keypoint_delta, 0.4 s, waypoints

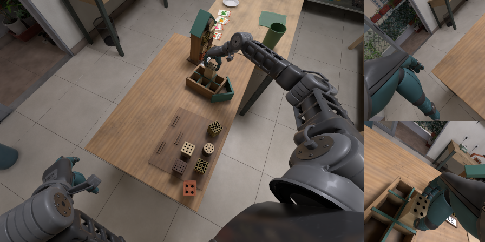R 166 656 647, -1 100 0, -82 -1 57, 49, tips 15 10 124, 24 74 125, 7 73 125, -10 43 56. L -290 477 43, 0 100 0, 71 0 -70, 96, tips 15 12 123, 21 -106 124, 4 -106 125, -13 -107 122. Base. Camera 795, 0 91 42, 100 0 0

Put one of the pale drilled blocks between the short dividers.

R499507499488500509512500492t501515498i499493499m500492498r500500500 L500500500 B500500500
